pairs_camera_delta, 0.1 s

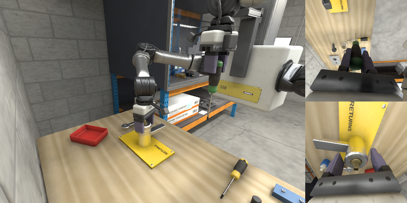R -34 101 619, -1 93 36, -48 31 -82, 72. L 193 -103 446, 0 94 35, 90 -16 42, 28. Base. Camera 426, 2 -93 -36

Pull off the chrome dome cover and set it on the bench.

R: position x=+0 y=+0 z=+0 rotation rx=+0.0 ry=-0.2 rz=+0.5 grip=-40 | L: position x=+0 y=+0 z=+0 grip=-28 | base forward=+0 left=+0 turn_left=+0.0
